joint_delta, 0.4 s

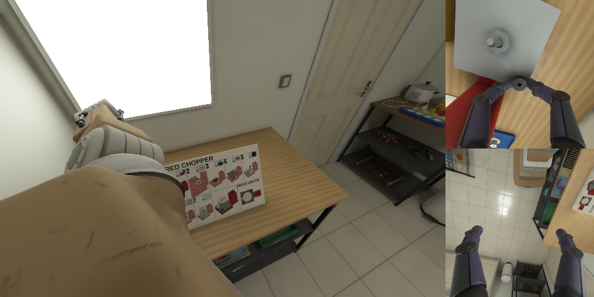R joints 150 -10 -146 63 -68 81 56, 410 -138 560, 0 0 -100, 0 100 0, 126, tips 0 -74 146, 0 74 147. L joints -48 80 -27 49 -18 34 -9, -2 746 60, 0 0 -100, -17 99 0, 19, tips 0 18 146, 0 -18 146. Torso joints 684. Base. Head 57 40. Camera 59 76 722, 41 64 -65, 84 -54 0

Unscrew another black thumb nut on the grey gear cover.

R500499500499500501500500 L535516404510573506269512t500507500i500494500 B500500500
